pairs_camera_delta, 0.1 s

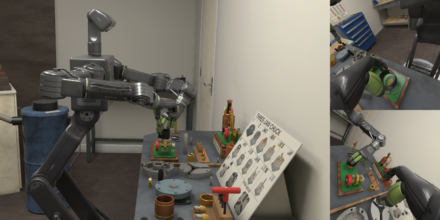R 11 47 1434, 24 84 50, 60 -53 60, 59, tips 15 10 125, 24 84 126, 7 84 125, -10 40 66, -21 39 60. L -4 95 1704, -24 90 37, 58 -17 80, 52, tips 15 -12 124, 24 -78 126, 6 -79 125, -10 -42 56, -22 -42 51. Base. Camera 546, 3 -98 -21

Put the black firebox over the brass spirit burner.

R: position x=+0 y=+0 z=+0 rotation rx=-0.1 ry=+0.0 rz=-0.1 grip=-1 thumb thumb_x=+0 thumb_y=+0 thumb_z=+0 index index_x=+0 index_y=+1 index_z=+0 middle middle_x=+0 middle_y=+1 middle_z=+0 ring ring_x=+0 ring_y=+0 ring_z=-1 little little_x=+0 little_y=+0 little_z=+0 | L: position x=+0 y=+9 z=+2 rotation rx=+0.0 ry=+0.2 rz=+0.0 grip=-15 thumb thumb_x=+2 thumb_y=-12 thumb_z=-1 index index_x=+0 index_y=+6 index_z=-1 middle middle_x=+0 middle_y=+5 middle_z=-1 ring ring_x=+0 ring_y=+0 ring_z=+0 little little_x=+1 little_y=+1 little_z=+1 | base forward=+0 left=+0 turn_left=+0.0
